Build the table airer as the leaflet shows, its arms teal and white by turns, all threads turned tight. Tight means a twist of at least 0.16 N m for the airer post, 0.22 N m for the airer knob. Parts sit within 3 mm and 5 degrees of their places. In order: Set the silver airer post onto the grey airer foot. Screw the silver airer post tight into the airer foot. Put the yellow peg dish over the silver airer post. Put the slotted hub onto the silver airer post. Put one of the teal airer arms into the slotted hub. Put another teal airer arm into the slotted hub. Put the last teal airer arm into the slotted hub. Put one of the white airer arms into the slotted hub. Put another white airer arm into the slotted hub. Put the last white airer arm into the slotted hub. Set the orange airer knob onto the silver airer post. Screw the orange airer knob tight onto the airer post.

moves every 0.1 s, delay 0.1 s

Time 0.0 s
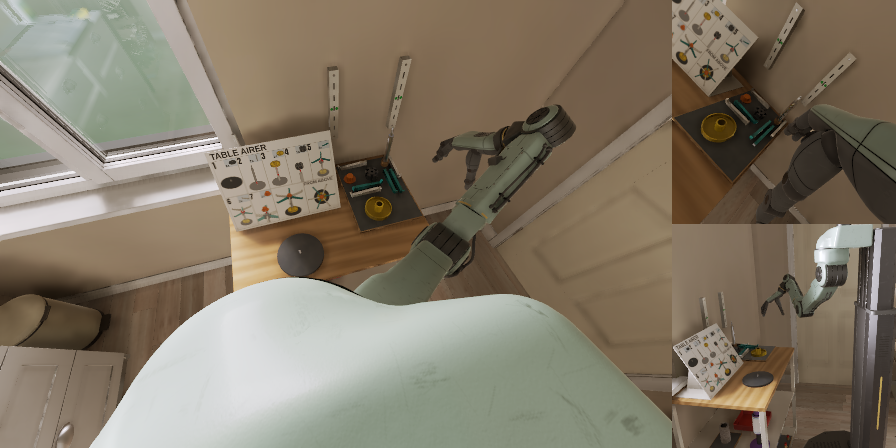C559 R593638381500600500452500588115t519487648i527625649m505626650r484626645e556617304

hold
Rm500498500
Ri497500500m500477498r500488501
Ri495500500m501448482r500451492
Ri493500499m502436455r502430465
Rm502455450r503442438
Rm502481465r503474446
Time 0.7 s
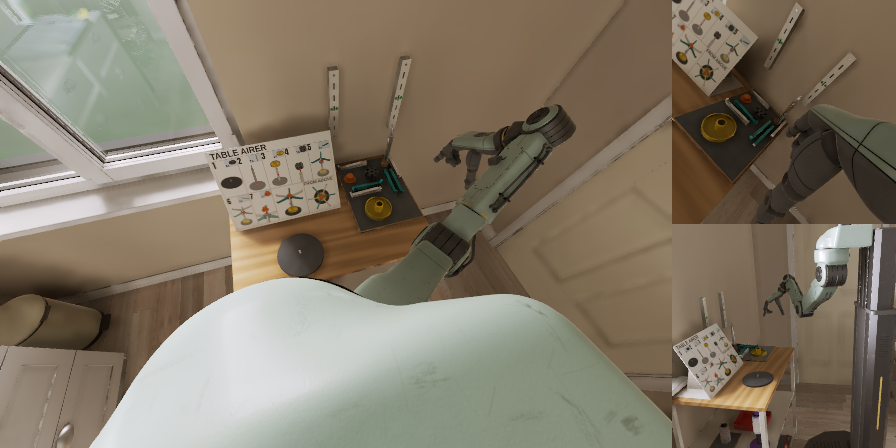C559 R593638381500600500452500588083t519487647i520622650m507557608r486553609e556617304

Rm501496487r501495471
Rm500498492
Ri500501500m500500494
R492500500500502501500t500503501i500497500m500500496r500500499
R480501500499504502500t500507501i500493500
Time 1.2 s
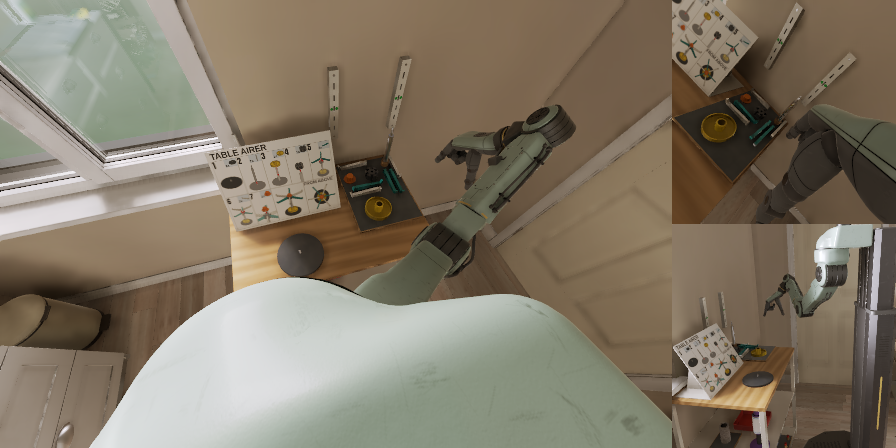C559 R591638381499600500453500588080t520488648i520620650m508553590r487548580e555618304

R465503500497509505500t500510501i500491500
R452504500496514508500t500511500i500491500
R443505500496519511500t500510500i500490500
R440505499496523514500t500510500i500490500
R441506498497525516500t500510500i500489500
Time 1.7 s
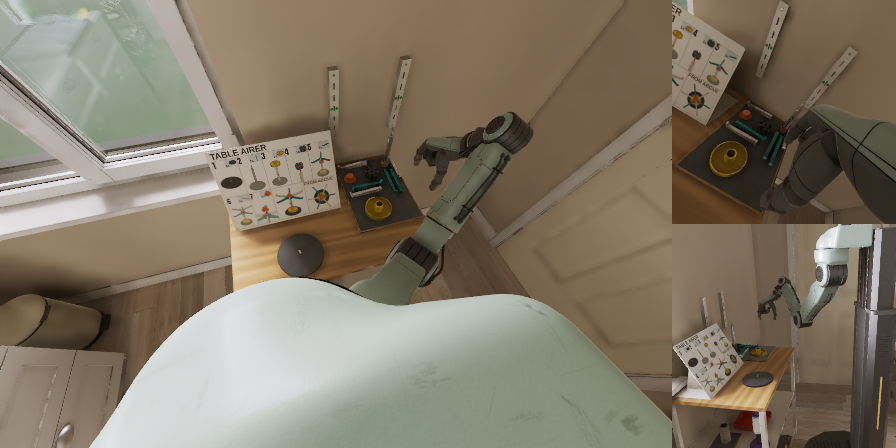C559 R564640381482598497481500598055t520504649i520604650m508553590r487548580e540634300

R442506498499525518500t500511500i500490500
R443506498500526518500t500511500i500489500
R442506497502527518500t500510500i500489500
R441506496504528518500t500510500i500495500
R441506496505527517500t500499500i500499500
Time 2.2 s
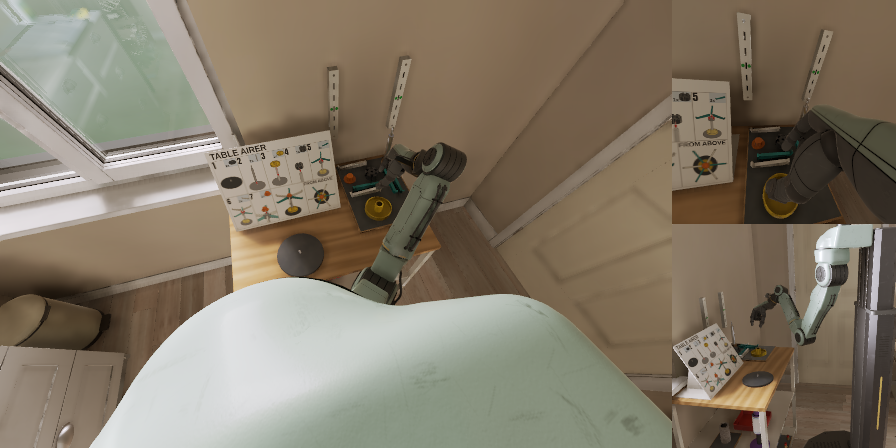C559 R530643381454587516533499595031t520520649i520588650m508553590r487548580e518652286

R443506496506525515500t500510499i501487498m500500498r500500498
R446507496507522513500t500501500i500498500m500500499r501500500
R449506497508520511500t500504500m500500501r500500501
R453505497507517509500t500501500m500500501r500500501
R456504497506514507500i499502500
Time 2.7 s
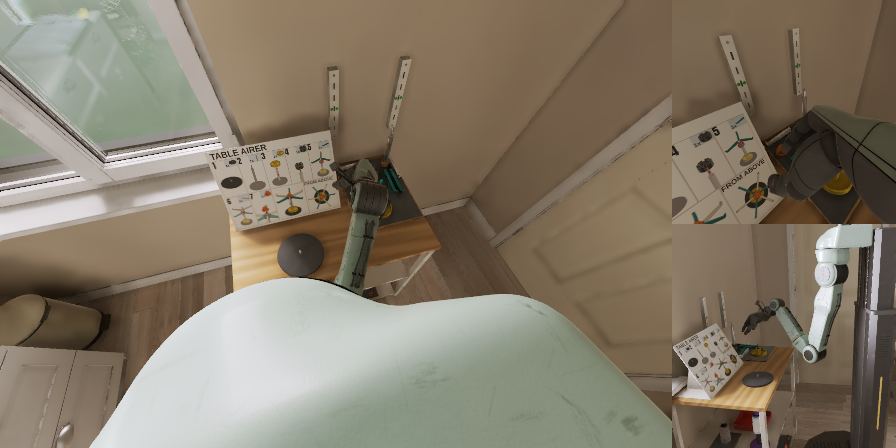C559 R501645381449571548568500573025t520525649i520586650m508552590r487548580e498663265

R459504498505511506500
R466504498504508505500
R475503499503505503500
R487501499
hold
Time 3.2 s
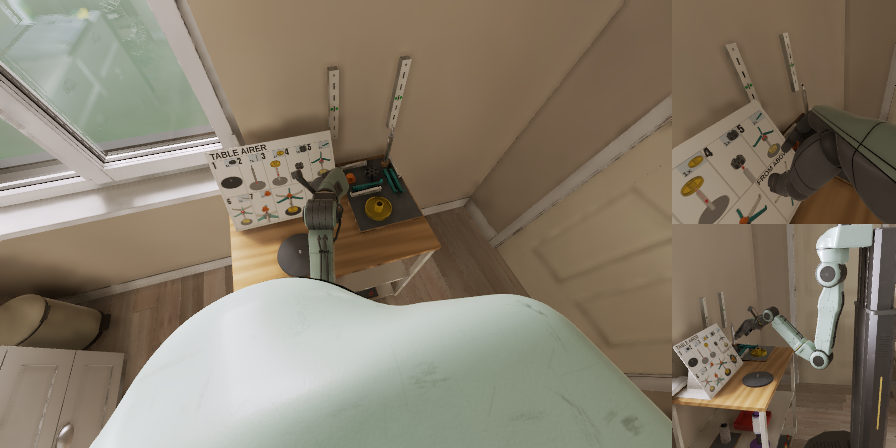C559 R485646380452565559578500563025t520526649i520587650m508552589r487548580e493664256

R501500500500500500500
hold
hold
B500500499
B499500494
B497500486
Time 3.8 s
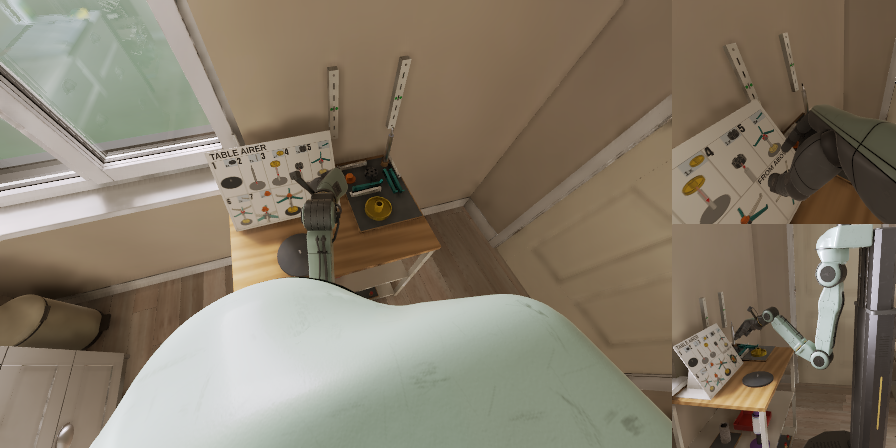C559 R485646380452565559578500563025t520526649i520587650m508552589r487548580e493664256

R500500500 B495500477
R501500500 B494500468
B493500460
B491500454
B490500448
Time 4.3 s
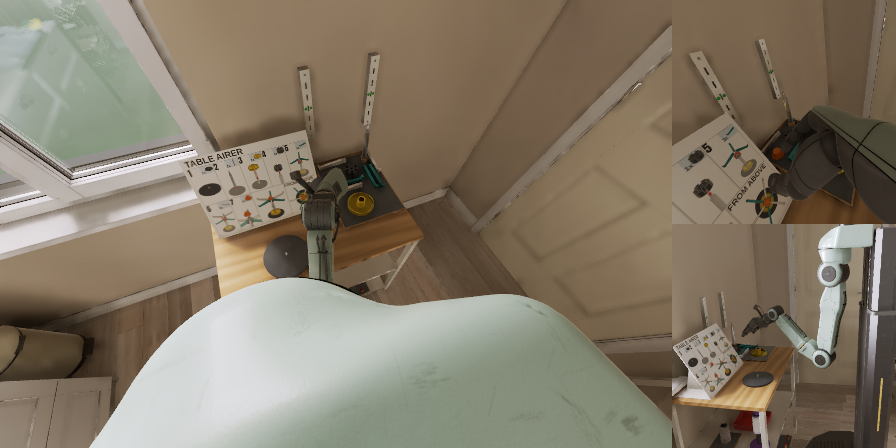C559 R485646380452565559578500563025t520526649i520587650m508552589r487548580e493664256

R501499499 B489501443
B489501439
B488501437
R500500500 B488501437
B487501437
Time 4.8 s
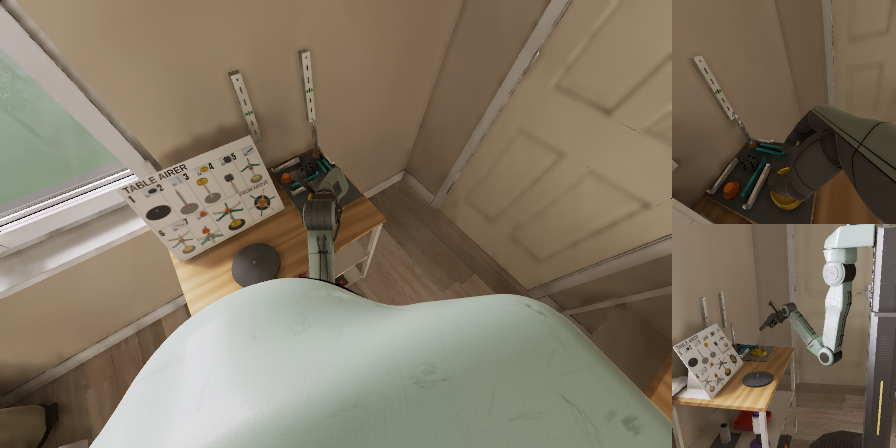C559 R485646380452565559578500563025t520526648i520587650m508552589r487548580e493664256

B488501437
B488501439
B489501443
B490501448
B491501454
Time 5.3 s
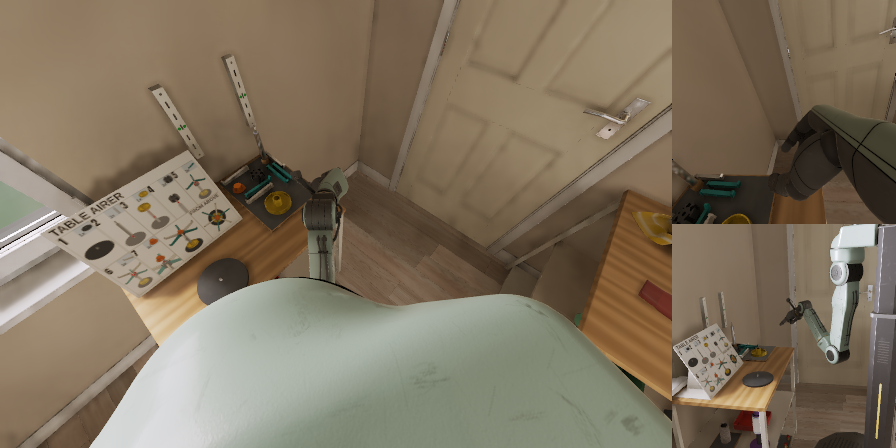C559 R485646380452564559578500563025t520526648i520587650m508552589r487548580e493664256

B492500461
R499500500 B494500468
B496500475
B497500484
R498500500 B498500492
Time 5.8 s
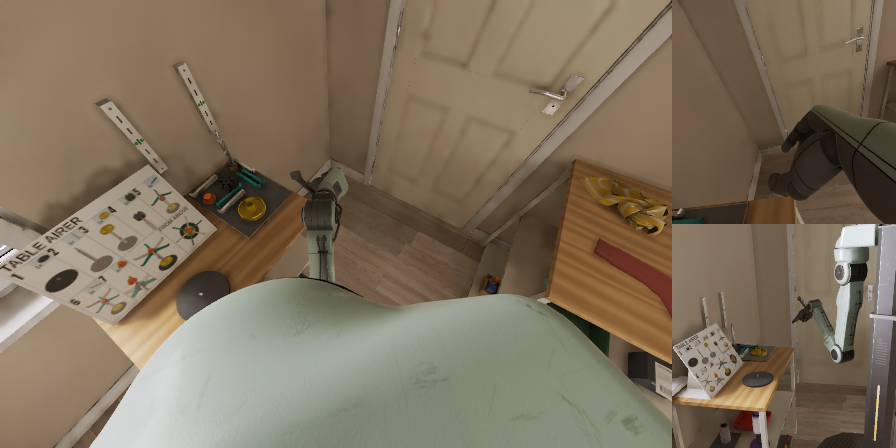C559 R485646380452564559578500563025t520526648i520587650m508552589r487548580e493664256

R499500500 B500500496
B500500493
B500500487
B500500481
B500500476
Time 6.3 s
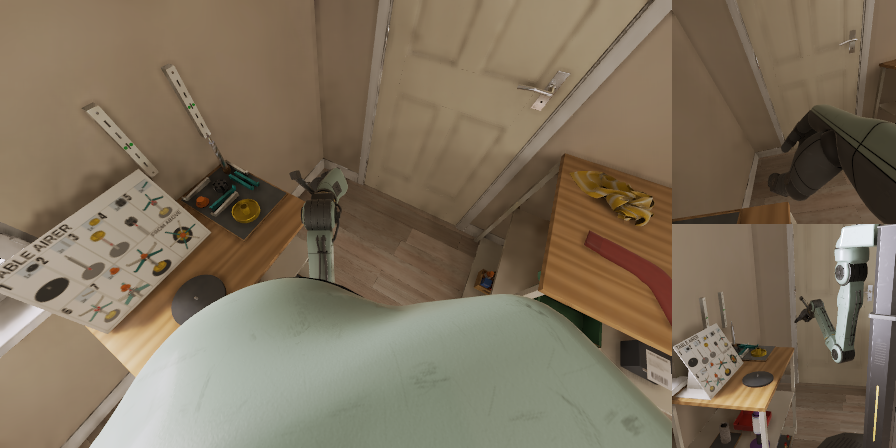C559 R485646380452565559578500563025t520526648i520587650m508552589r487548580e493664256

B500500470
B500500465
R501500500 B500500460
B500500455
B500500451
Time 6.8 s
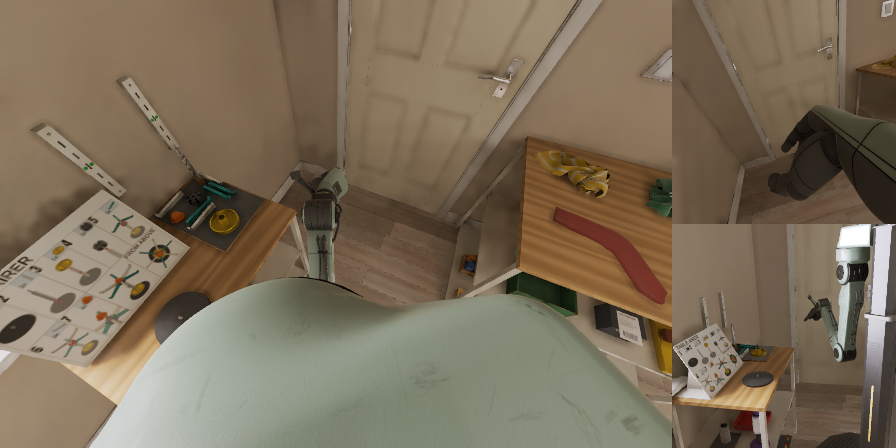C559 R485646380452565559578500563025t520526648i520587650m508552589r487548580e493664256

B500500447
B500500443
B500500440
B500500438
R501500500 B500500436
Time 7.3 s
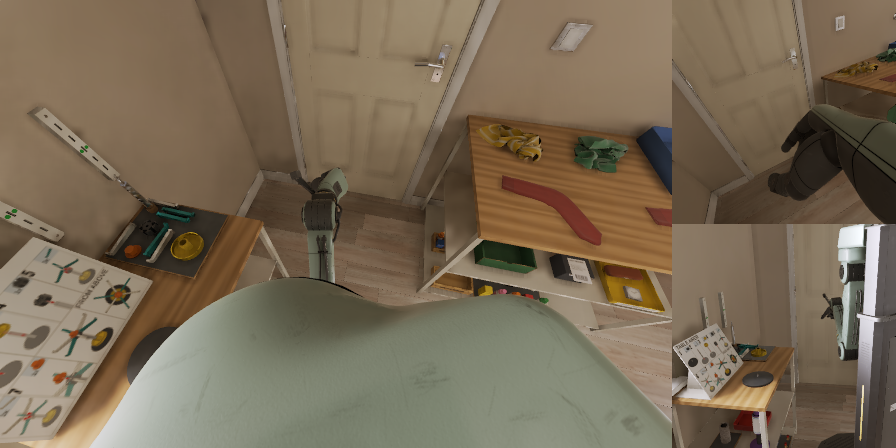C559 R485646380452565559578500563025t520526648i520587650m508552589r487548580e493664256

B500500433
B500500433
B500500432
B500500432
R500499500500501500500 B500500431
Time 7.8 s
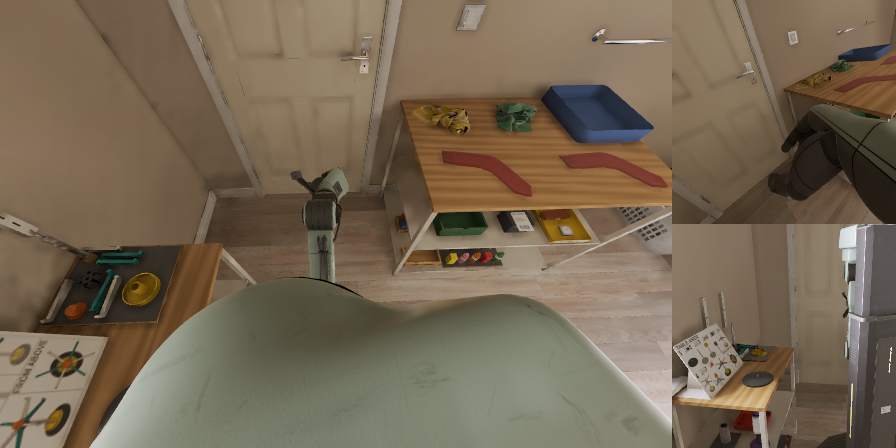C559 R486646380452565559578500563025t520526648i520587650m508552589r487548580e493664256

B500500432
B500500434
B500500437
B500500439
B500500441
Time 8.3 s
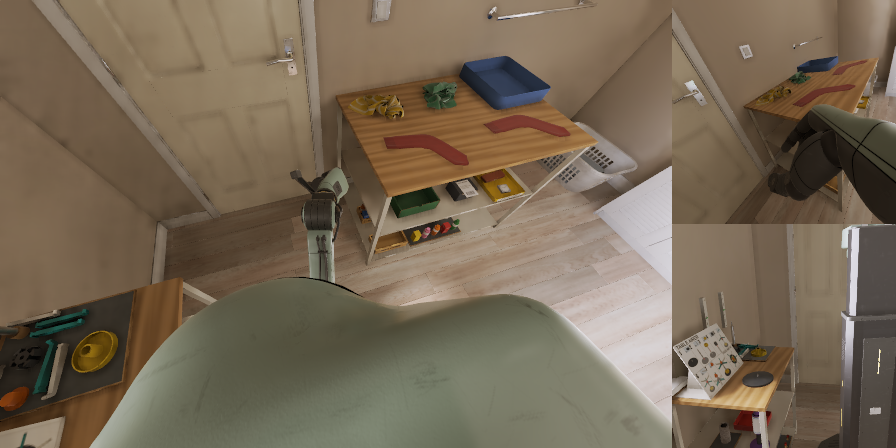C559 R486646380452565560578500562025t520526648i520587650m508552589r487548580e493664256

B500501444
R499500500 B500501448
B500501452
B500501456
B500501461
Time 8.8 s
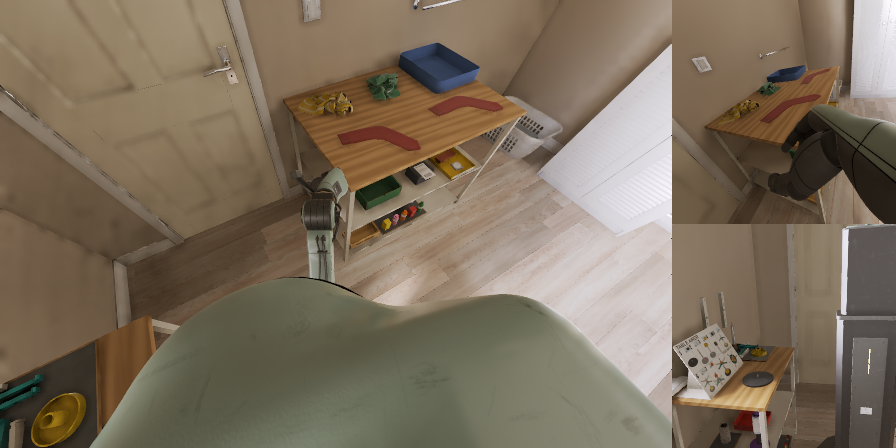C559 R485646380452565560578500562025t520526649i520587650m508552589r487548580e493664256

B501501466
B501501471
R499501500 B500501476
B500501482
R499499499 B500501488
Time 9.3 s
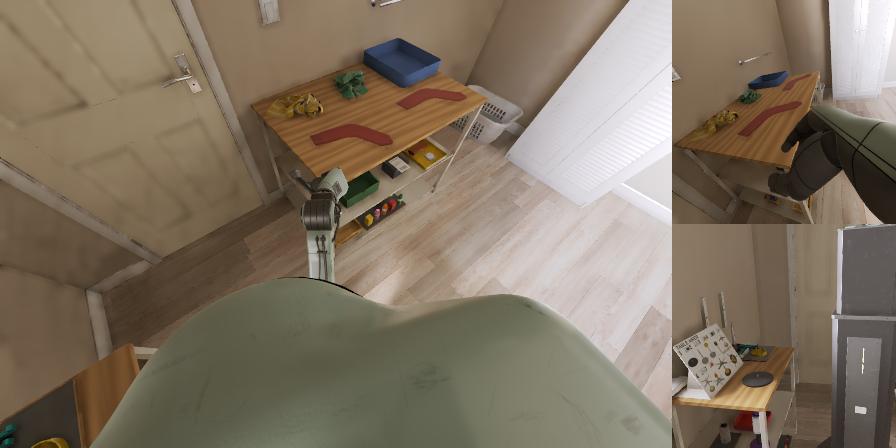C559 R485646380452565560578500562025t520526648i520587650m508552589r487548580e493664256

R499499500 B500501493
B502501498
B508501500
B517501500
R499501501500499500500 B526500497
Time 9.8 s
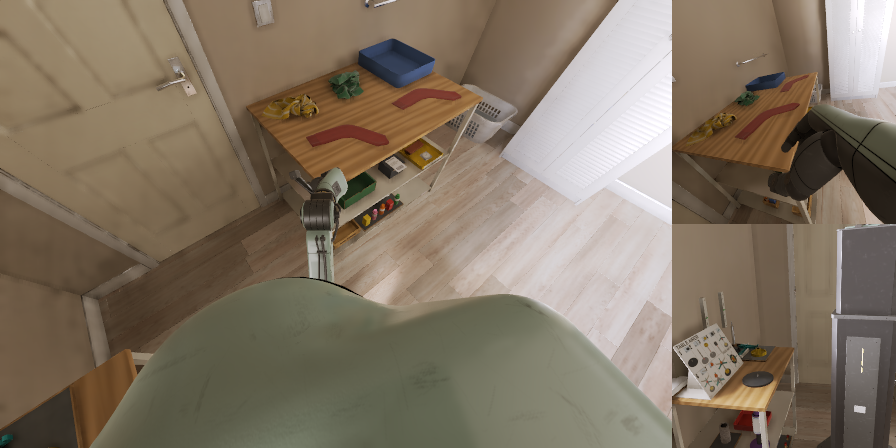C559 R485646381452564560578500562025t520526649i520587650m508552589r487548580e492664257

B534500494
R500501502500500500500 B540500494
R500501501 B546500495
B552500494
B556499494
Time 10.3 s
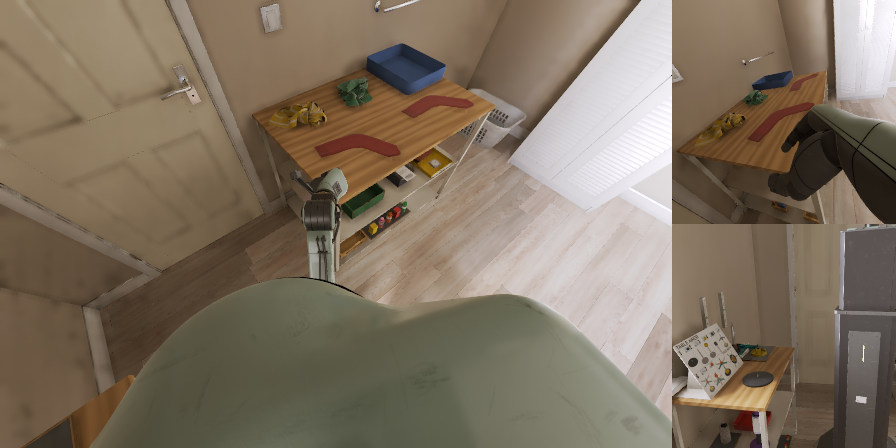C559 R485646380452564560578500563025t520526648i520587650m508552589r487548580e493664256

B559499494
B560499497
B560499498
B559499498
B557499498
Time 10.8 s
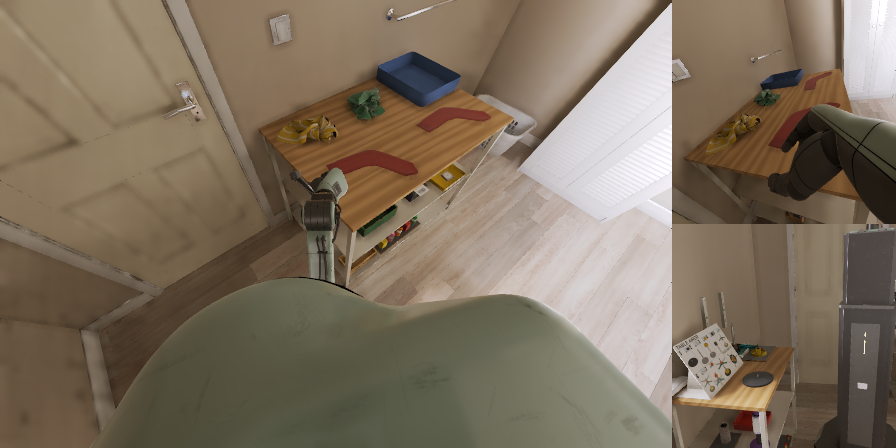C559 R485646380452564560578500563025t520526648i520587650m508552589r487548580e493664256

B553499499
B548499500
B542499501
B535499501
B528499501
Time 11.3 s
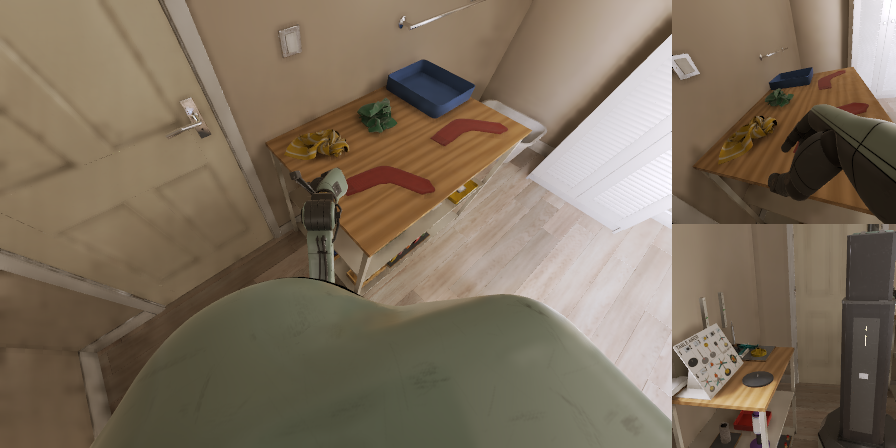C559 R485646380452564560578500563025t520526648i520587650m508552589r487548580e493664255

B519499502
B510499502
B503499503
B500499504
B500499507
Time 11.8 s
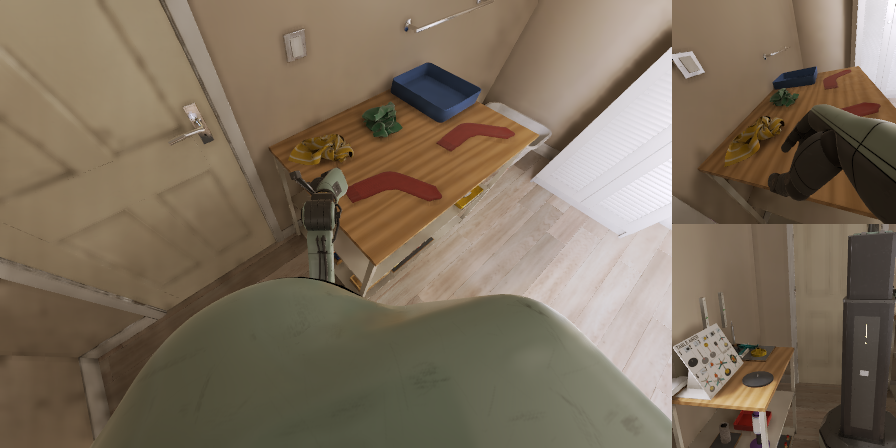C559 R485646380452564560578500563025t520526648i520587650m508552589r487548580e493664256

B501499511
B502499516
B502499519
B502499523
R499499500 B502499526
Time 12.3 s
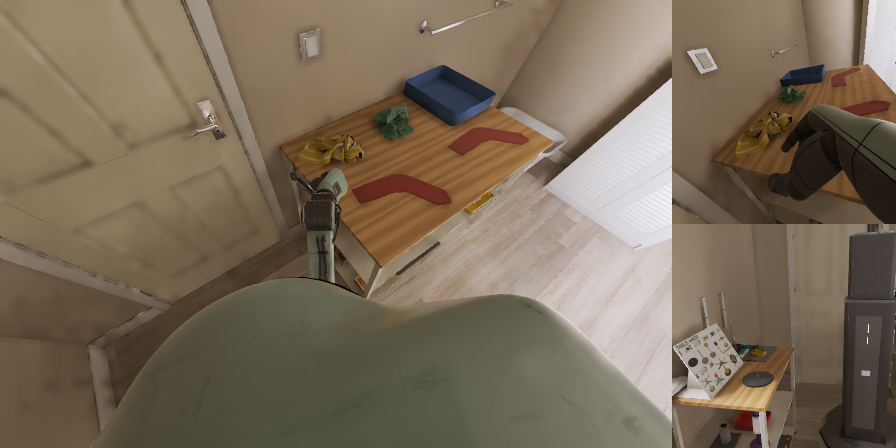C559 R485646380452564560578500563025t520526648i520587650m508552589r487548580e493664256

B503499530
R499500500 B504499534
B504499538
B504499541
B504500544
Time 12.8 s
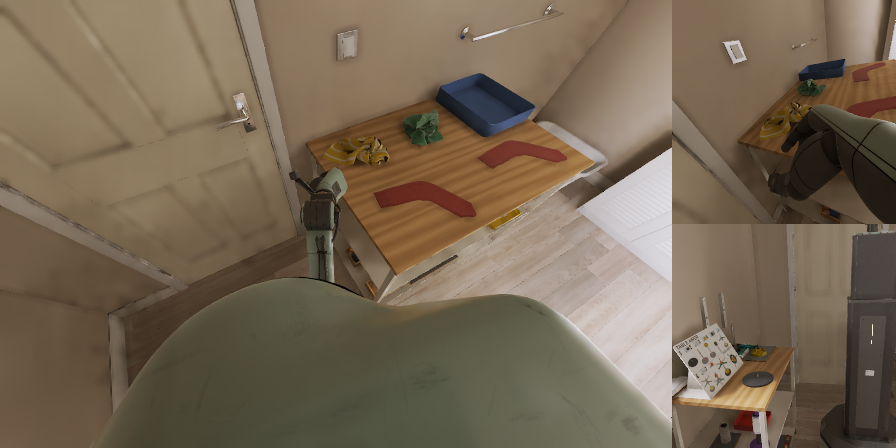C559 R485646380452564560578500563025t520526649i520587650m508552589r487548580e493664256

B505500547
B505500549
B505500552
B505500555
B506500558
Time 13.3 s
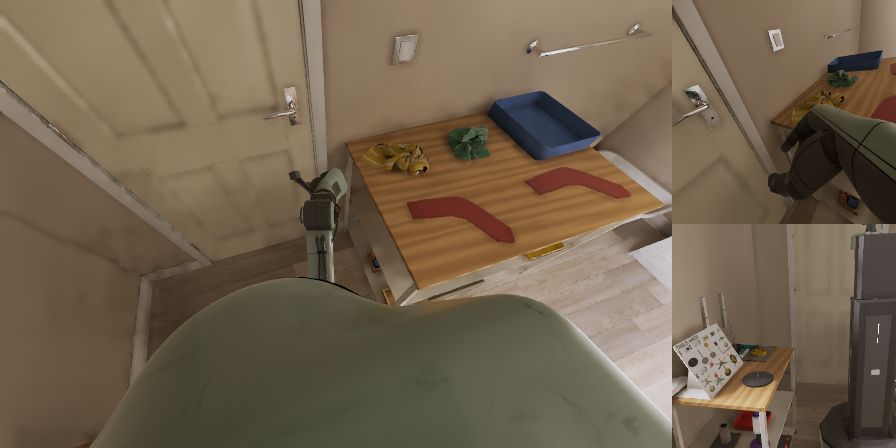C559 R485646380452564560578500563025t520526648i520587650m508552589r487548580e493664256

R499500500 B506500560
B506500562
B507500564
B507500566
B507500569
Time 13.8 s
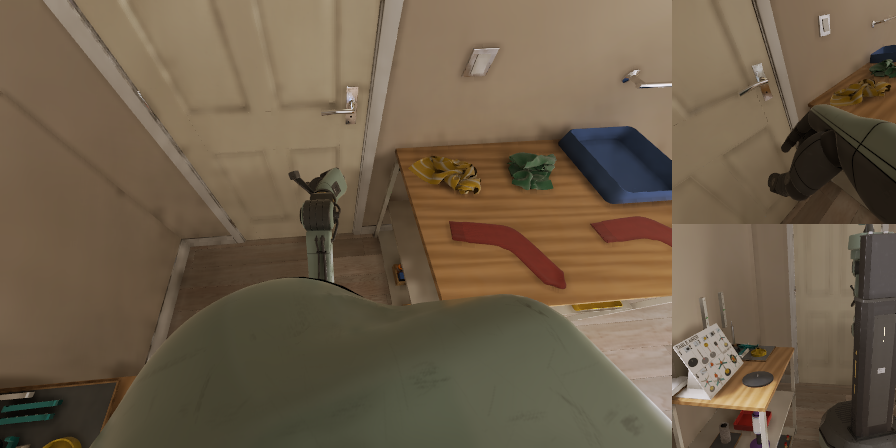C559 R485646380452564560578500563025t520526648i520587650m508552589r487548580e493664256

B507500570
B507500570
B507500571
B507500572
B507500572
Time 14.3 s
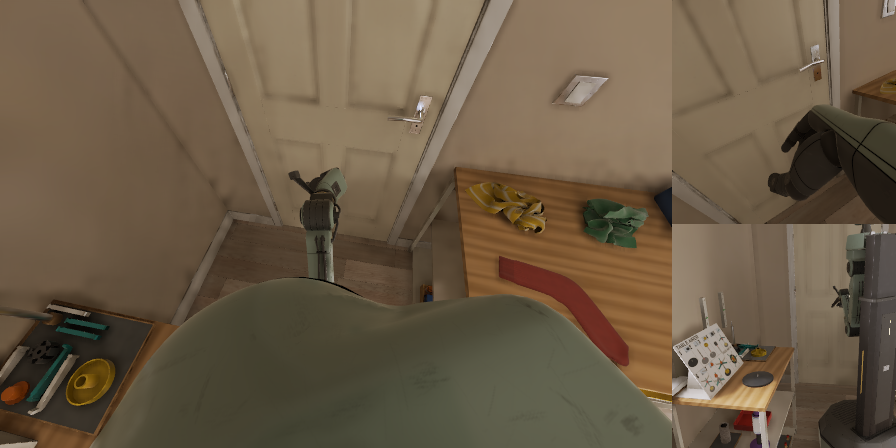C559 R485646380452564560578500563025t520526648i520587650m508552589r487548580e493664256

B507500573
B508500573
B508500572
B507500572
B507500572
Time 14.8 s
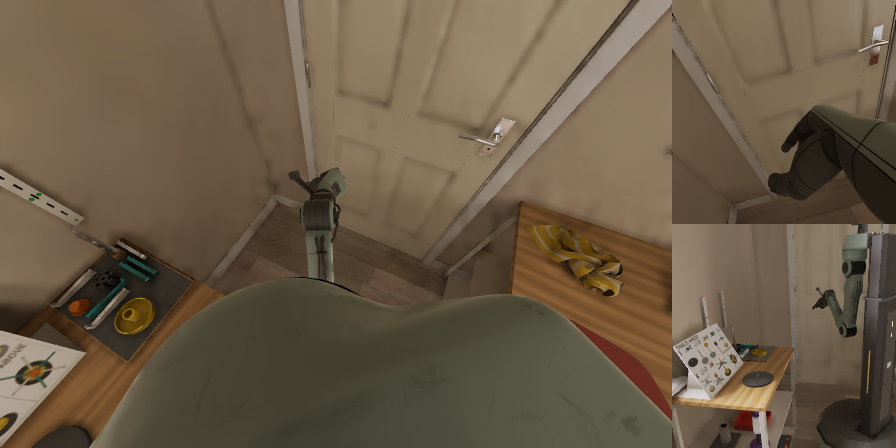C559 R485646380452564560578500563025t520526648i520587650m508552589r487548580e493664256

B507500570
B507500569
B507500568
B507500567
B507500565
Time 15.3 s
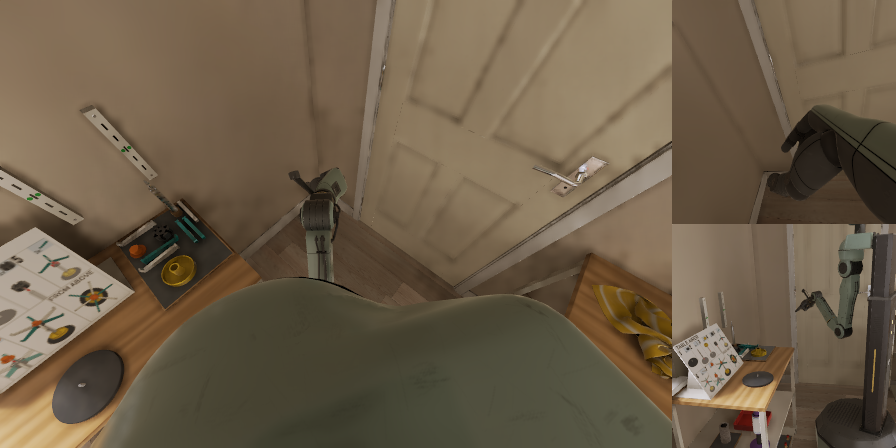C559 R485646380452564560578500563025t520526648i520587650m508552589r487548580e493664256

B506500562
B506499560
B506499558
B506499556
B506499553
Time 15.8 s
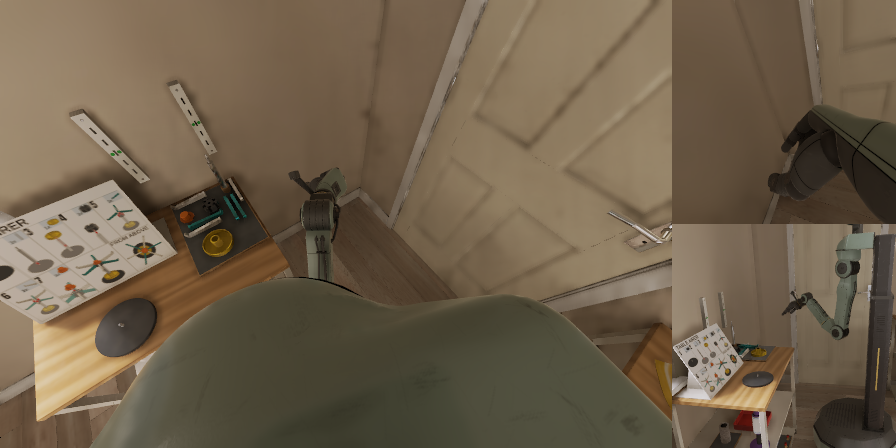C559 R485646380452564560578500563025t520526649i520587650m508552589r487548580e493664256

B505499550
B505499548
B505499543
R501500500 B504499540
B504499538
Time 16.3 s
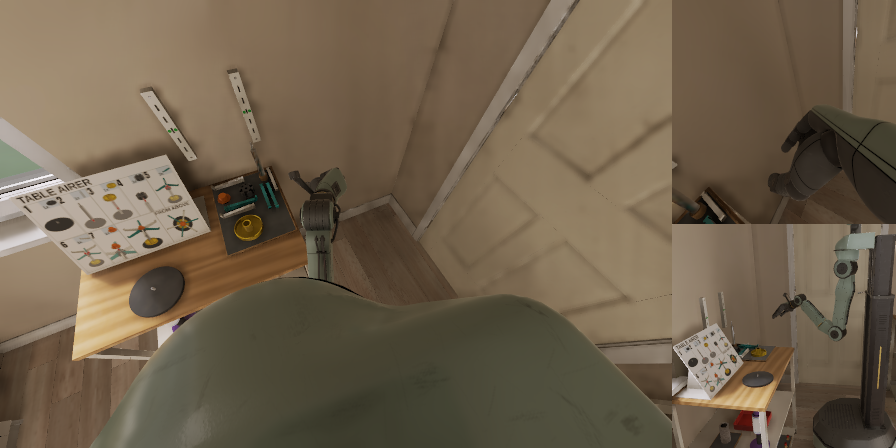C559 R485646380452564560578500563025t520526649i520587650m508552589r487548580e493664256

B504499533
B503499529
B503499526
B503499521
B502499518
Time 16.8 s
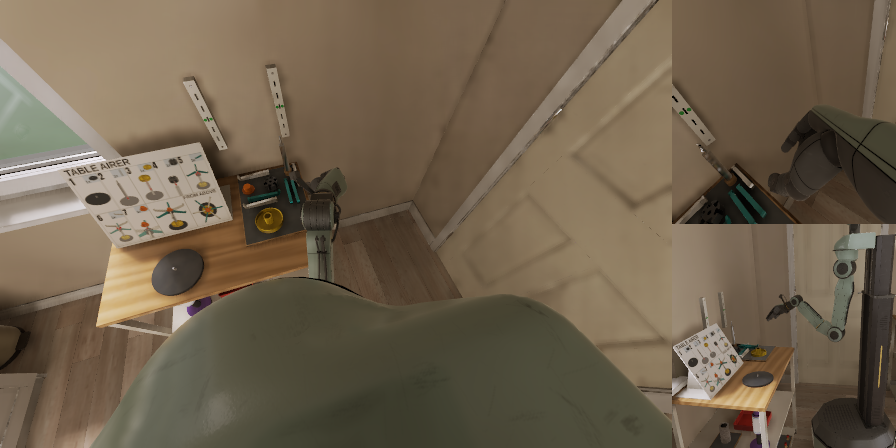C559 R485646380452564560578500563025t520526648i520587650m508552589r487548580e493664256

R501500500 B501499514
B501499509
B501499505
hold
hold
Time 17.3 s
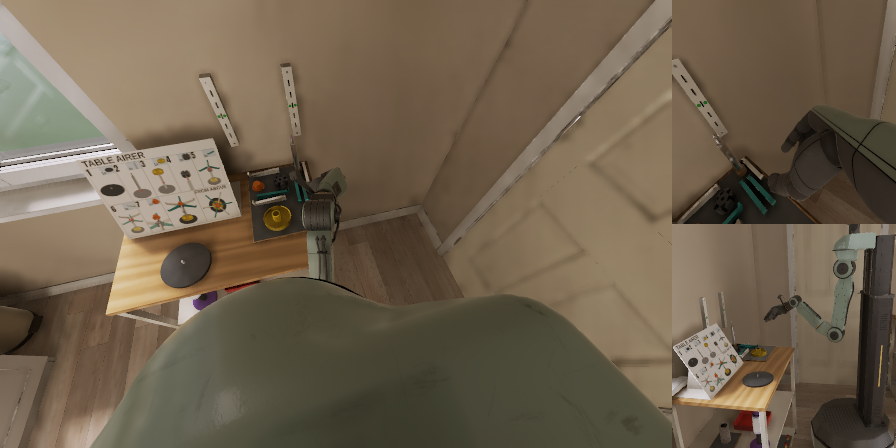C559 R485646380452564560578500563025t520526648i520587650m508552589r487548580e493664256

hold
R499503506500499500500 B500500500
R497507515500498500500
R494516528500496500500
R491526539499494501500
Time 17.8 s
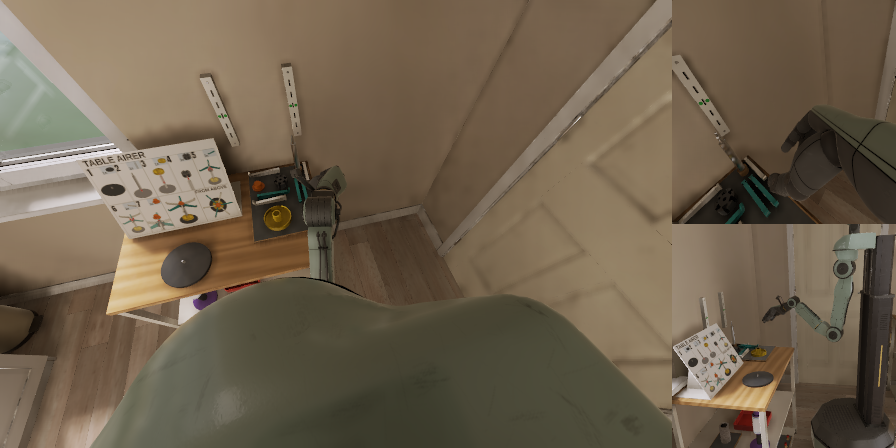C559 R484650387450564558576500565025t520526648i520587650m508552589r487548580e493664260

R490531547499492501500
R490533550500491501500
R491532549500490501500
R491530546499491501500
R492528543499492500500
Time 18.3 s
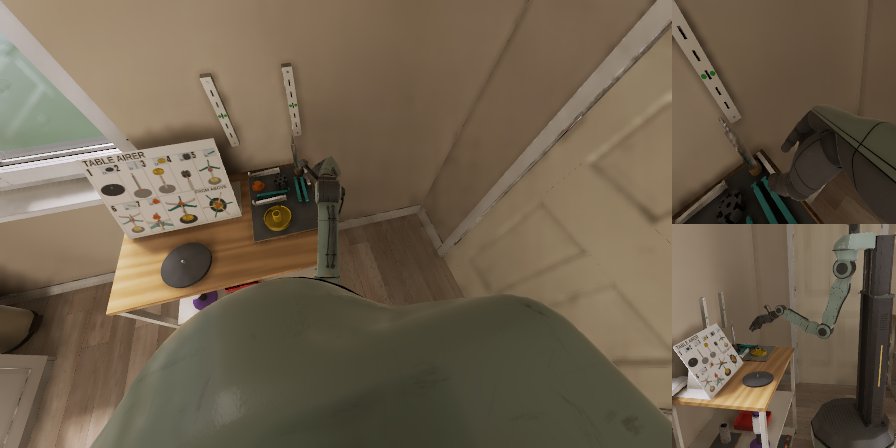C559 R477668413439564547563503578025t520526648i520587650m508552589r487548580e494659279

R492527540500494500500
R491524536500495500500
R487519527500497500500
R486512518
R491506507
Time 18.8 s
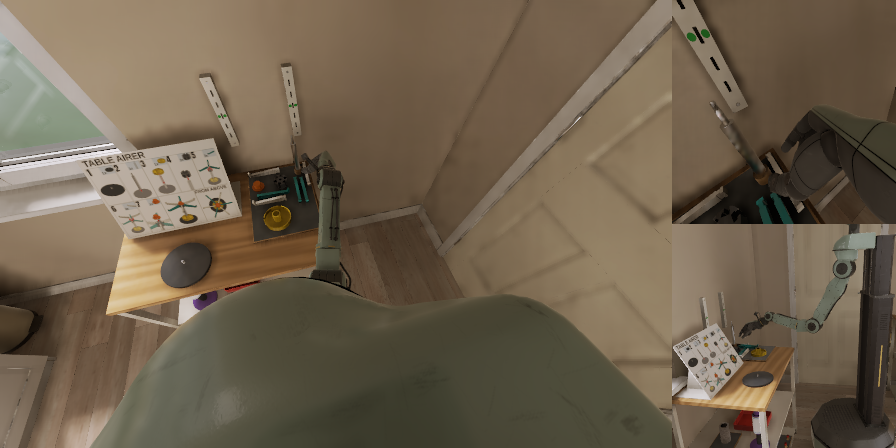C559 R471679430435564541556504583025t520526648i520587650m508552589r487548580e494652294

hold
hold
R500500500
R498501502
R491504505
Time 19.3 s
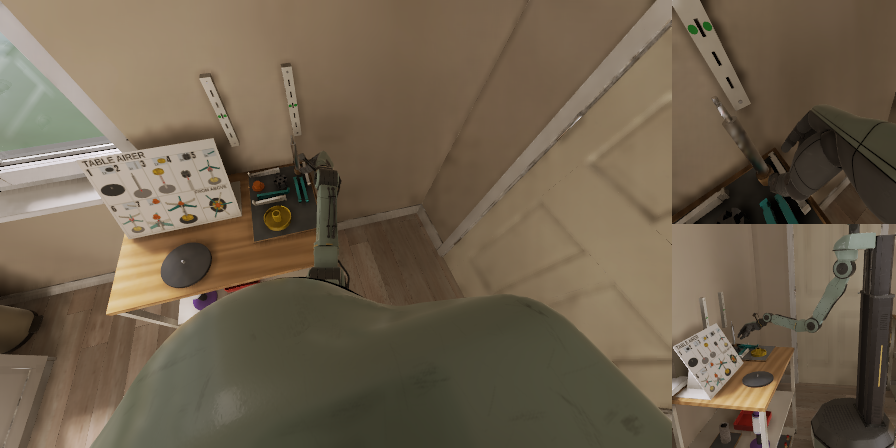C559 R470680431435564541556503583025t520526648i520587650m508552589r487548580e493652295

R486507508
R484507510
R484507510
R485507509
R488505507
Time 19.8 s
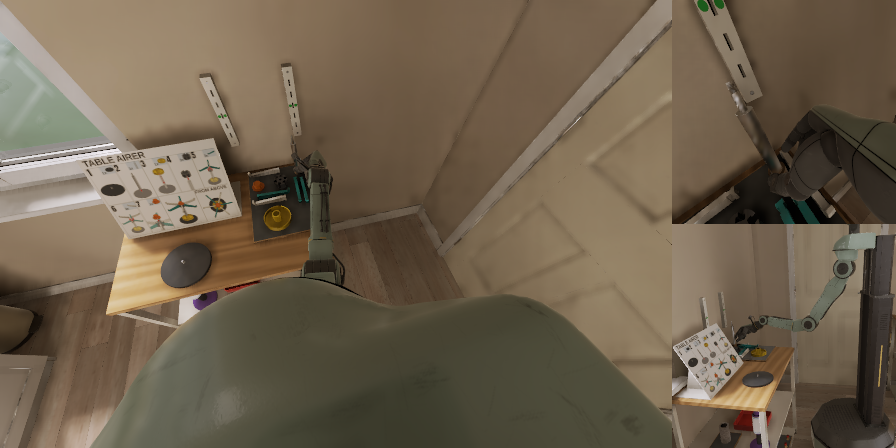C559 R462684436435564541556504583025t520526648i520587650m508552589r487548580e490648300

R493503504
hold
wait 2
Rt500502500i500498500
Rt499505500i500495500
hold
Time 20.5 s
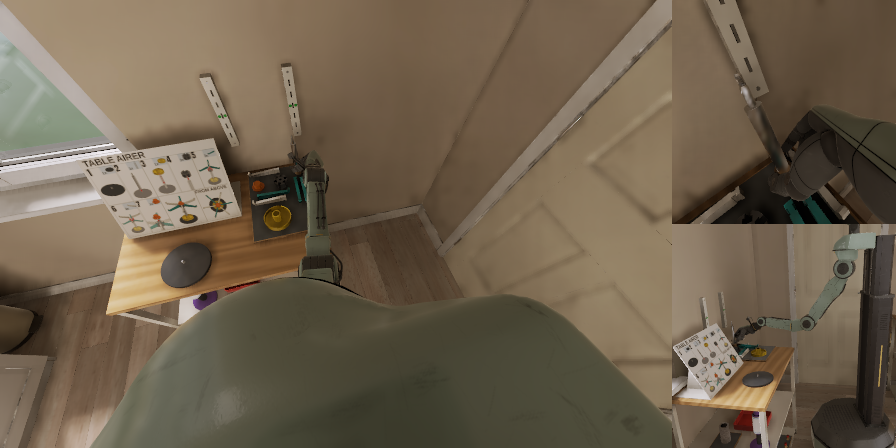C559 R460684437435564541556503583023t520527648i520586650m508552589r487548580e489648301

Rt500504500i501495500
Rt500504500i500495500
Ri500495500
Rt500504500i500495500
Rt500504500i501495500
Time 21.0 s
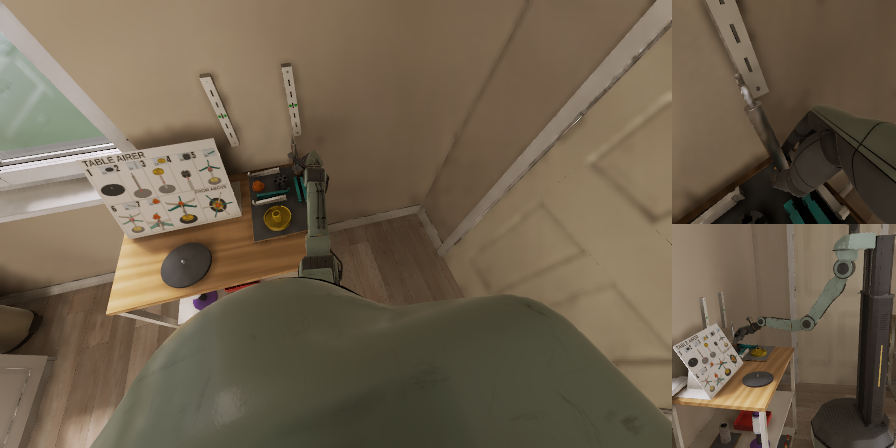C559 R460684437435564541556503583013t519533649i520578650m508552589r487548580e489648301

Rt500504500i501495500
Rt500504500i501495500
Rt500502499i500497499
Rt502517495i503483494m500500498r500500498
Rt503531488i505469486m500500496r500500496
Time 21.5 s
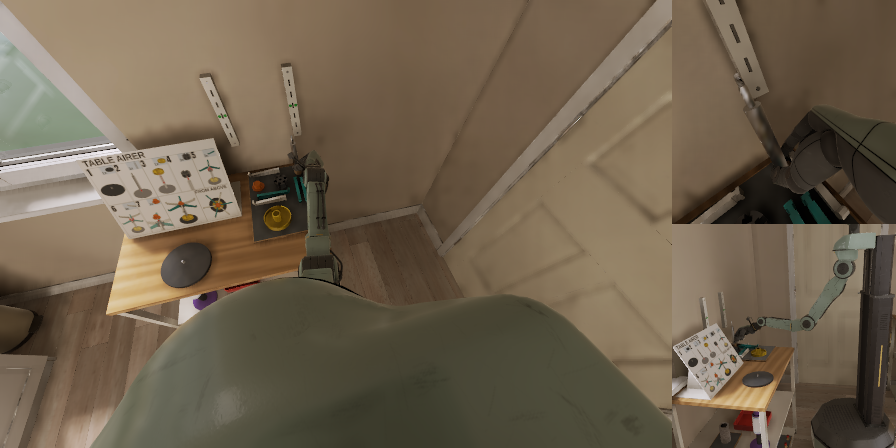C559 R460684437435564541556503583008t520536649i521574650m508552589r487548580e489648301

Rt505539483i507463481
R500496500m500500496r500500496
R501487500i504462481m500500496r500500497
R501478500i506462481m500500496r500500497
R500473500m500500496r500501497
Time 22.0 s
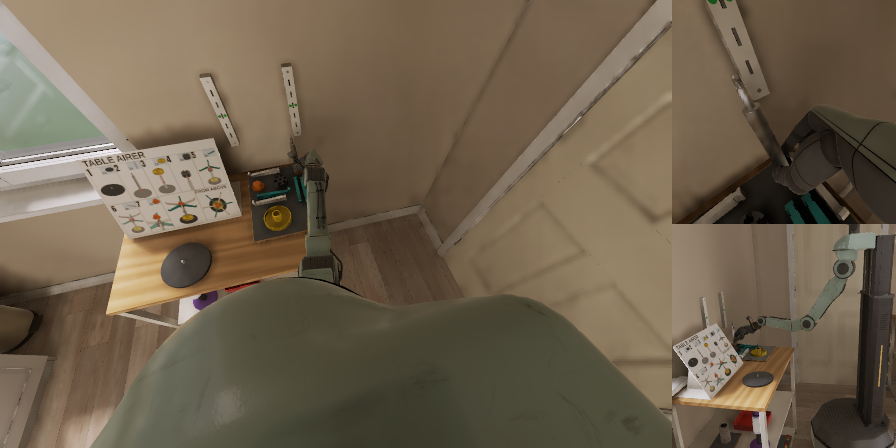C559 R461681437435564541556504583004t518539648i522572650m508553583r487548574e489648300

R499471499500499500500
R497474495500498500500m500500496r500501497
R492481487500496500500
R483491474500494500500t508537484m500501497r500501497
R476499462500491500500
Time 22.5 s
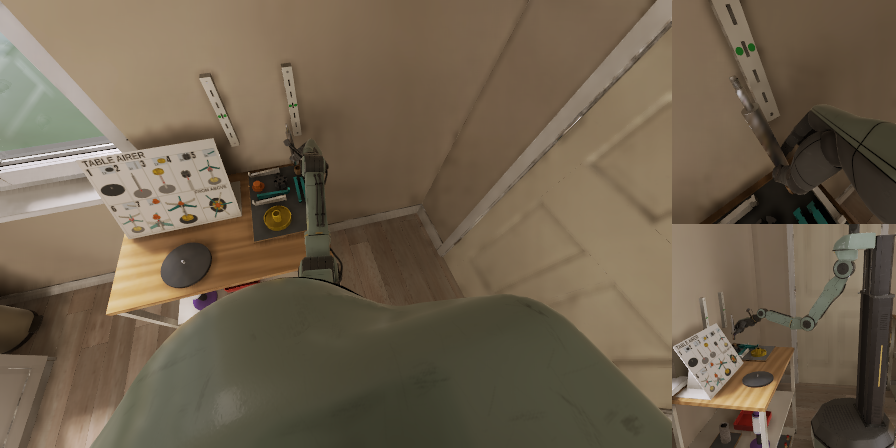C559 R458668433434564539553503585004t518539648i522572650m508553577r487550570e489650297

R470503453500488500500
R467503449500485501500t507538483r499501499
R467503449500483501500
R466503449500482500500
R465503450500481500500
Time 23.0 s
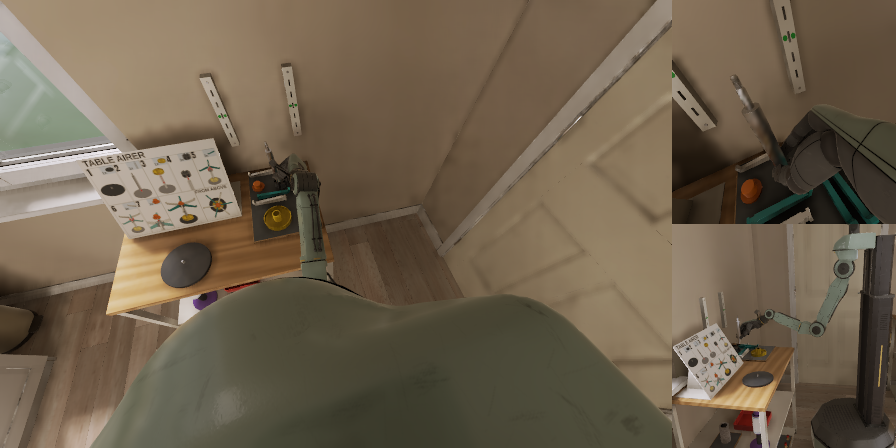C559 R441669406427565521530503595005t519539648i522572650m508554576r486551567e488658280

R463503451499480501500
R460503453499479501500
R457503456500479501500
R454503459500480501500t508538483
R451503461499480500500
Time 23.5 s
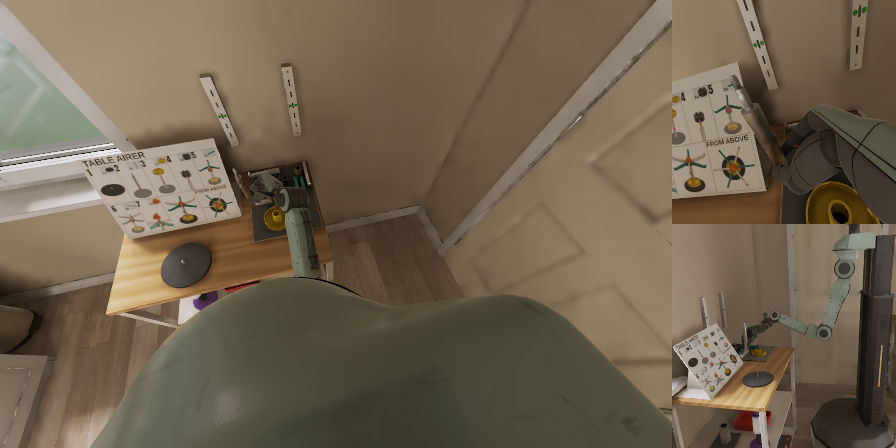C559 R418671379424565494494503600005t518539648i522572650m508554576r486551567e486661272

R448504464499481500500
R447503467499482501500
R446503468500483501500
R446503469500485501500
R448503470500488500500
